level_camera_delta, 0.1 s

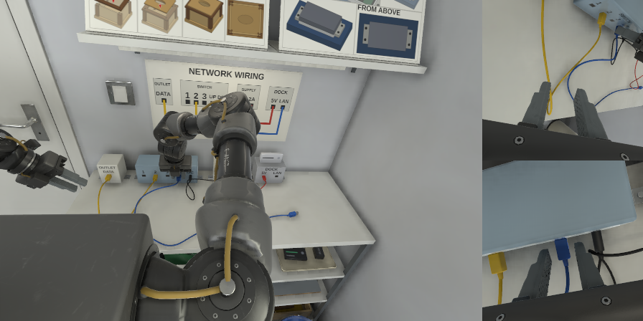R -189 594 704, -5 92 39, 99 0 12, 31. L -437 496 508, 52 79 33, 81 -57 9, 31. Base. Camera 654, 6 57 82, 99 -11 0

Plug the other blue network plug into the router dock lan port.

R510462488499506499500 L500500499 B500500500
